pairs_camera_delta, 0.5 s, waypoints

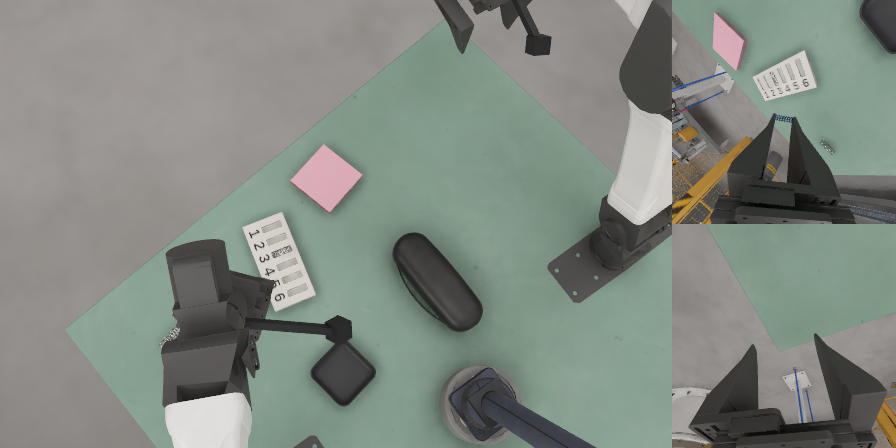R 207 -264 920, -5 26 97, -86 49 -17, 75. L -92 84 829, -7 -23 97, -29 94 20, 22. Camera 929, 1 -28 -96

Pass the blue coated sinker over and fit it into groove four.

R: position x=-29 y=+27 z=-8 rotation rx=-5.8 ry=-4.6 rz=+2.1 grip=-51 | L: position x=+10 y=-30 z=-13 rotation rx=+16.5 ry=-1.3 rz=+12.1 grip=-2
